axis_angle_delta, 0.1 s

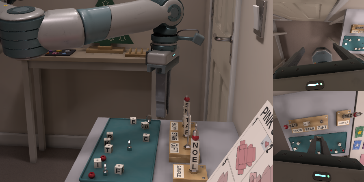R 638 -486 117, -1 0 -100, -44 -90 0, 17. L 691 -3 314, 0 0 -100, 0 -100 0, 128. Camera 485 -1440 468, 8 95 -29, 100 -9 0

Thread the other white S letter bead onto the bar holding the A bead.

right position: 5.0 2.4 2.8; rotation: -0.02 -0.02 1.00 12.0; gripper: 0.0
left position: 0.0 0.0 0.0; rotation: -0.93 -0.37 0.08 0.1
